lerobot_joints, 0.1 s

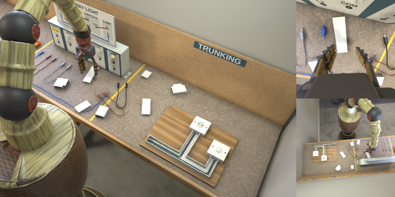R joints -28 40 29 84 0 26 9, 563 278 77, 1 0 -100, 32 -95 0, 67. Torso joints 416. Base. Camera -166 -656 1176, 53 38 -76, 60 -80 3
{"j1.pos": -27.5, "j2.pos": 40.3, "j3.pos": 28.8, "j4.pos": 84.1, "j5.pos": 0.0, "j6.pos": 26.0, "j7.pos": 8.6, "grip.pos": 51, "t1.pos": 415.7, "forward.pos": 0.0, "left.pos": 0.0, "turn_left.pos": 0.0}

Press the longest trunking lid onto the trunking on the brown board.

{"j1.pos": -28.1, "j2.pos": 42.8, "j3.pos": 27.6, "j4.pos": 81.1, "j5.pos": -0.3, "j6.pos": 27.6, "j7.pos": 8.2, "grip.pos": 51, "t1.pos": 415.7, "forward.pos": 0.0, "left.pos": -0.1, "turn_left.pos": 0.0}
